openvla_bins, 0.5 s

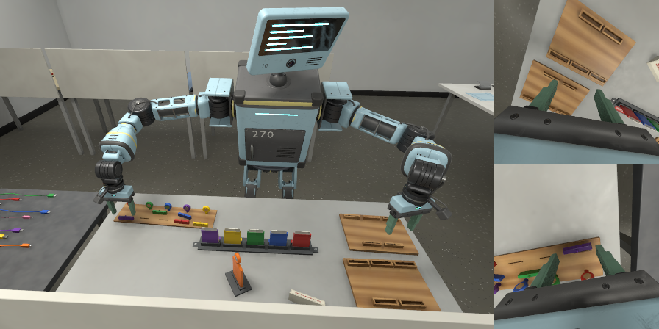R -505 193 1082, 0 83 55, -100 -4 5, 70. L 482 199 832, -1 84 55, -98 11 -19, 70. Base. Camera 816, 1 -83 -55

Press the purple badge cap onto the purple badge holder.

127 145 142 128 128 128 162 128 128 128 128 128 128 163 128 128 128
